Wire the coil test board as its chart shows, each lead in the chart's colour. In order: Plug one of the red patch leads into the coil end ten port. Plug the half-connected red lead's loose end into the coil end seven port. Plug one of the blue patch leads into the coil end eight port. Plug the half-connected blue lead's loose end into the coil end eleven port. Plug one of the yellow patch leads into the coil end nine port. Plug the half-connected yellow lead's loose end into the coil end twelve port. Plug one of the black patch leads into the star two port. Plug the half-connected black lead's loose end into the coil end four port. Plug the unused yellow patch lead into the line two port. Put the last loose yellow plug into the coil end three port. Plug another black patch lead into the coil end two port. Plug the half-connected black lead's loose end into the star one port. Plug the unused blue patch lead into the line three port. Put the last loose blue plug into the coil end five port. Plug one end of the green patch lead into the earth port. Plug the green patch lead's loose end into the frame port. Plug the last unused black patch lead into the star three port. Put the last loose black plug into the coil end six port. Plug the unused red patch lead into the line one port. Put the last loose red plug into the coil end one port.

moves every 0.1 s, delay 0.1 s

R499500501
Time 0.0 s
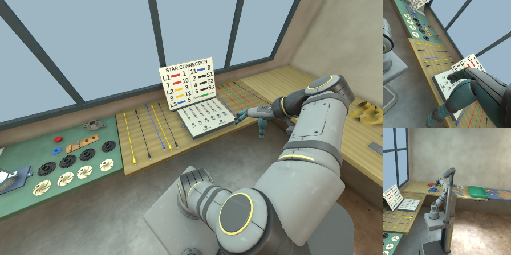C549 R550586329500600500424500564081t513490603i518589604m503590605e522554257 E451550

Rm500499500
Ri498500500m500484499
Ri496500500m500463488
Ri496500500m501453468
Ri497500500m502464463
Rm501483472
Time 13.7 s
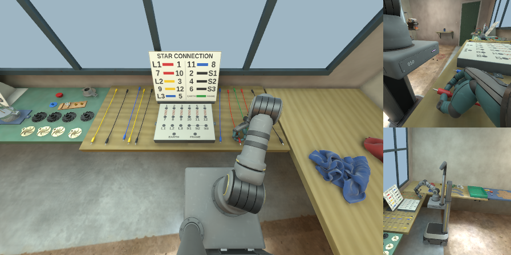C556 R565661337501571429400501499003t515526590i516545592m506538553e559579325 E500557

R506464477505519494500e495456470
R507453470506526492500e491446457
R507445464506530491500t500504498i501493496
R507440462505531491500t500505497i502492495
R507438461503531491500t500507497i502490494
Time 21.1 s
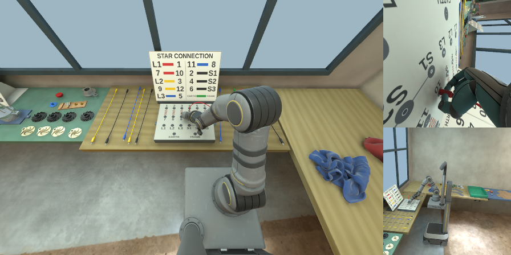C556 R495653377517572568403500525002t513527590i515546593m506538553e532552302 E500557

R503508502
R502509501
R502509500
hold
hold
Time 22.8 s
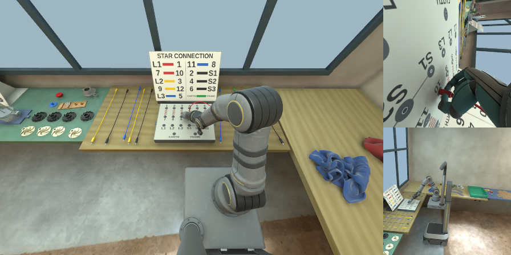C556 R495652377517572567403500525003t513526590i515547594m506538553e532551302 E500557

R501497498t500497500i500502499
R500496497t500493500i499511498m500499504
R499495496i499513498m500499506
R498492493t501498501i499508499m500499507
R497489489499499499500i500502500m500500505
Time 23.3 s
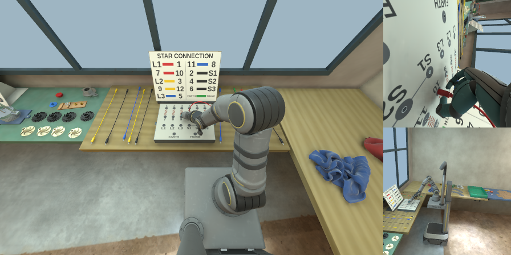C556 R495651375518572567403500525014t513520590i514556592m506537556e533551300 E500557

R495488485498499497500t501502500i500498500m499500504
R492489483495498493500
R489493483492497488500
R489498484488496484500
R491501486484494483500
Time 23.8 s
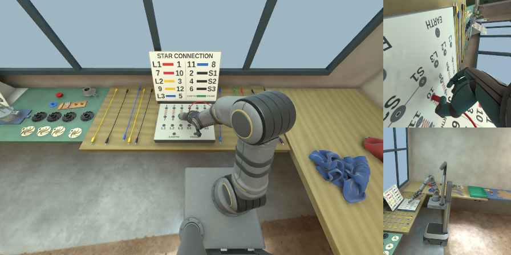C556 R492647369522574564403509523014t514521590i514558592m505536562e532547292 E500557

R495501487481491483500
R502500490480488484500
R510499492480486485500
R516498493480483488500
R522498492481481491500e515504513
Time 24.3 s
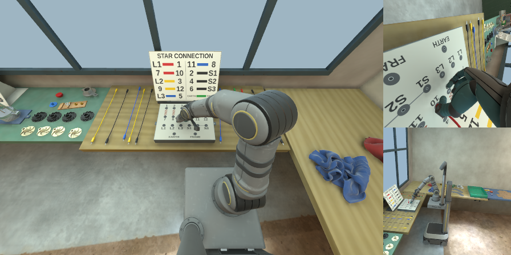C556 R492647363534581548407537503013t514521590i514558592m505536562e534547294 E500557

R529498491481480493500
R536499490481480496500
R545501488479482498500
R553502486477484500500
R560502486474486501500
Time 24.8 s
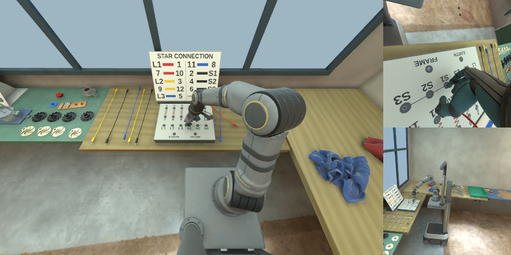C556 R505648359531589533416542465013t514521590i514558592m505536562e541549299 E500557

R566503487472488502500
R568504491471488501500
R568505495472486500500
R564506500474482497500
R559507504476479495500
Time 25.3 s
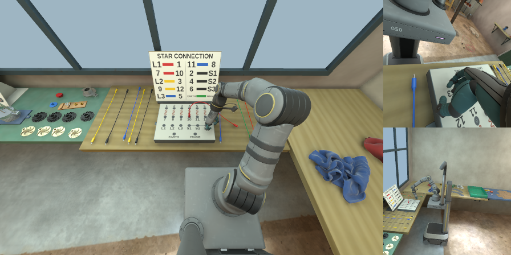C556 R531649353525597501426520436013t514521590i514558592m505536562e552557308 E500557

R552508507480476493500
R545508508484475492500
R536507508488476492500
R529505507491479493500
R520504506495485495500
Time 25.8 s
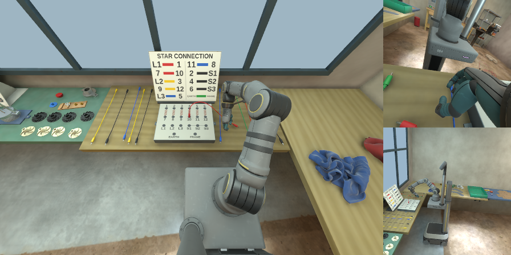C556 R553652355536592483453502412013t514521590i514558592m505536562e555570320 E500557

R512502504497490496500
R506501502
hold
hold
hold
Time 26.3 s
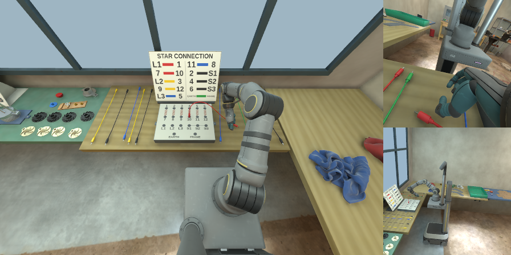C556 R559653357543589484466500406013t514521590i514558592m505536562e554573323 E500557

hold
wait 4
R502502504t500498500i500502500
R505504509500501501500
R509507518
R512510524501502501500
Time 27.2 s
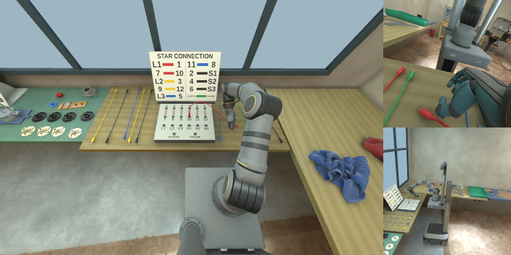C556 R560654359543589484466500406016t514519590i514559592m505536562e554575324 E500557

R512513523501502501500
R511515518501502501500
R508514510
R505511505
hold
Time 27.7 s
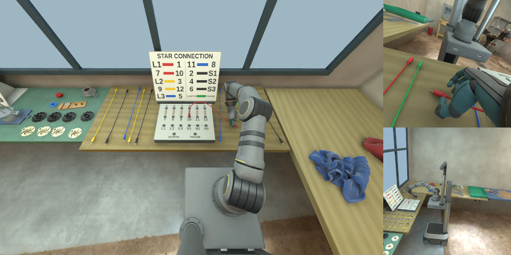C556 R564659367541590484463500407016t514519590i514560592m505536562e554586329 E500557

R501502500
hold
hold
R502507494501500502500t500502500i500497500
R504513490502500504500t500505500i500495500
R504515490
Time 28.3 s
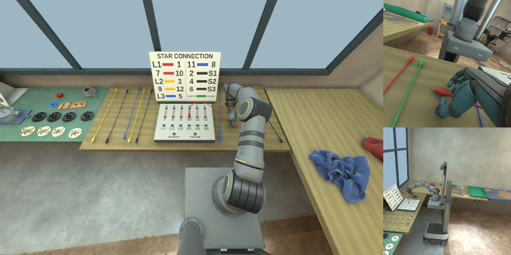C556 R565661367540590484464500407016t514519590i514559592m505536562e555586329 E500557

R502511495i501495500
R501506499500500501500i501495500
Rt501502500i501495500
Rt500502500i500495500
Rt500503500i500495500
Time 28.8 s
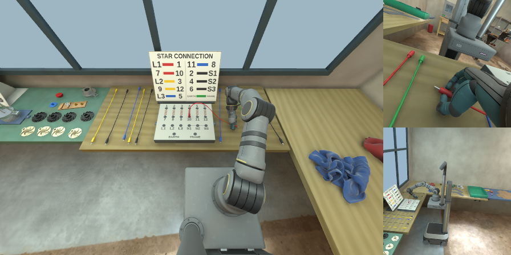C556 R566665364537592485463500407007t514524590i515552592m505536562e557586328 E500557

Rt500503500i500495500
Rt500503500i501495500
Rt500501499i500498498
Rt500505497i501494496m500500498
Rt501509495i502491494m501500497
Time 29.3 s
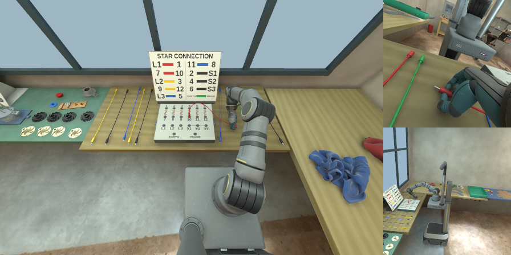C556 R566665364537592485463500407003t514526591i515548593m505536562e557586328 E500557

Rt501508496i502492495
Rt501504499i501496498m500500497
R500499500t501502499i500497498
R500496500m500500497
R500492500
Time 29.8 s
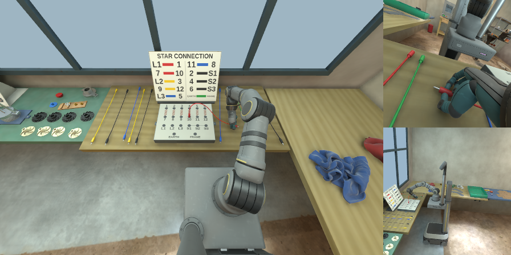C556 R566665364537592485463500407002t514527590i516547591m505536558e557586328 E500557

R500489499t501505498i500495498m500500497
R500489499
hold
Rm500501499
hold
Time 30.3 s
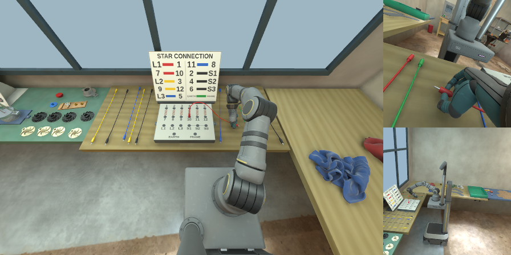C556 R565662364537592485464500407002t515527590i516547591m505536554e557584327 E500557

R501499501
hold
hold
R495497501501502500500t501506498m500501499
R490492503503505500500i501494497
R479485507506512500500
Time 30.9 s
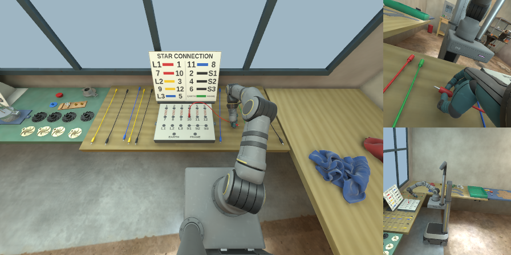C556 R565662364537592485463500407002t515527590i516547592m505537553e557584327 E500557

R470478510509518500500
R460472514512524499500t500506498
R454467516513529498500
R452465517512532497500
R452465517511533497500t501508497i501492496
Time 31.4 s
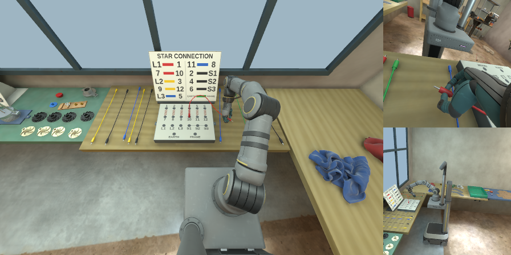C556 R552652369535593488439513422003t515527590i516547592m505538553e555577325 E500557

R453466517510533497500t502509496i502491495
R453467517509534497500t502511495i502490494
R453469517507534497500t501512495i502489494
R452472517506534497500t501513494i501488492
R452474518505535497500i501487492
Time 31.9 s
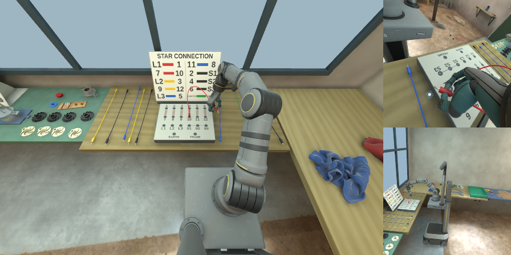C556 R530638376533593485411526463002t515528590i517546592m505538553e549569321 E500557

R451477519504535497500t502513494
R449480520505535498500
R446484520505534498500
R443488520507533498500
R441492519509531498500
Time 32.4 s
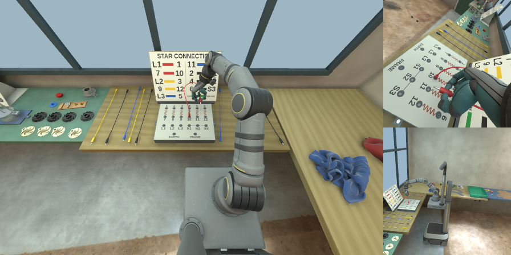C556 R508628384527593476406531515002t514528590i516546592m505538553e540566319 E500557

R441498517512529497500
R442503514515526495500
R446509509518523492500
R451513504520519490500
R458516498522516488500
